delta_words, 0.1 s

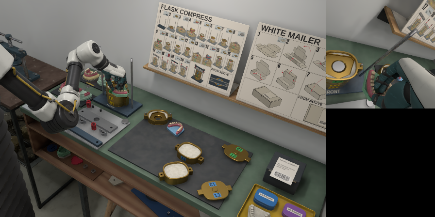R -168 769 1184, 0 100 0, 92 0 39, 8, tips 15 31 125, 24 55 125, 6 54 126, -10 43 57, -22 42 51. Base. Camera 934, 3 59 80, 100 -5 0

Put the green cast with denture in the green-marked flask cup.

R left 18 up 3 away 44 ccw 15 close 8t501519494i499492497m499490495r500500500l500500500 B500500500
